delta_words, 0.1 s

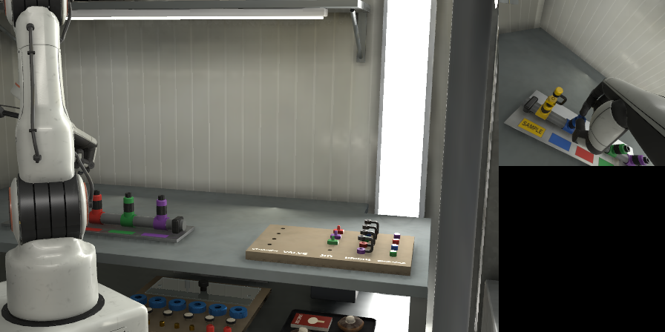R -464 373 1622, 0 100 0, 31 0 95, 0, tips 25 50 156, 26 79 157, 9 64 89, -15 61 80, -32 59 72. Base. Camera 472, 0 19 98, 100 -1 0

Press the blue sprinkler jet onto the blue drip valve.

R up 1 open 2t500499500i500502500m500500500r501501500l501500500 B500500500
